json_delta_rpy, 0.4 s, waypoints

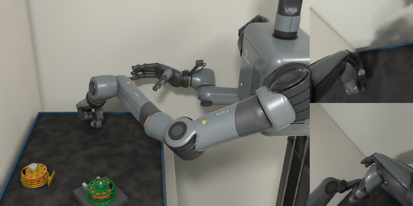R 422 -244 166, 81 58 -6, 58 -79 21, 96, tips 17 -13 122, 29 106 123, 6 107 125, -18 107 121. L 608 -195 17, 0 0 -100, -59 81 0, 8, tips 16 -28 108, 25 -61 110, 6 -44 67, -13 -40 59. Base. Camera 471 1053 783, -6 -87 -48, -100 6 0

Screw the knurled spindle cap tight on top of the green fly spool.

{"right": {"position": {"x": -0.1, "y": 0.3, "z": 0.2}, "rotation": {"roll": 0.0, "pitch": 0.1, "yaw": 0.1}}, "left": {"position": {"x": 0.4, "y": 0.6, "z": 1.9}, "grip": 0.00, "thumb": {"thumb_x": 2.8, "thumb_y": -10.7, "thumb_z": -4.5}, "index": {"index_x": -0.9, "index_y": 11.5, "index_z": -6.0}, "middle": {"middle_x": 0.0, "middle_y": 0.0, "middle_z": -3.6}, "ring": {"ring_x": 0.0, "ring_y": -1.0, "ring_z": -2.2}}, "base": {"forward": -0.1, "left": 0.0, "turn_left": 0.0}}
